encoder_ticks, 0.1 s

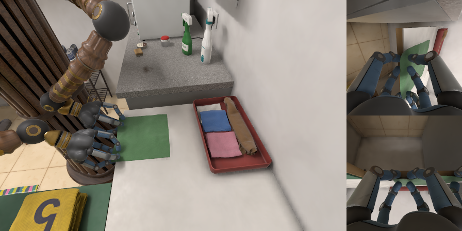R joints 90 73 -142 142 -3 -47 17, 463 -220 826, 63 31 -71, 14 85 51, 30, tips 0 -26 176, 23 0 175, 0 23 175, -23 0 175. L joints -28 86 -134 117 62 -106 45, 388 -66 827, 72 34 -61, 9 82 56, 33, tips 0 27 178, 25 0 177, 0 -25 177, -25 0 178. Torso joints 344. Base. Camera 834 -444 1419, -26 62 -74, 94 33 -5
3067,2879,427,3660,2011,1516,2246,30,0,-26,176,23,0,175,0,23,175,-23,0,175,1734,3028,518,3377,2758,843,2565,33,0,27,178,25,0,177,0,-25,177,-25,0,178,344,0,0,2048

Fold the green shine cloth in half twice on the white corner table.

3068,2884,429,3663,2014,1518,2247,30,0,-24,179,23,0,179,0,23,179,-23,0,179,1735,3028,518,3382,2759,841,2567,29,0,23,178,23,0,178,0,-23,178,-23,0,179,344,0,0,2048
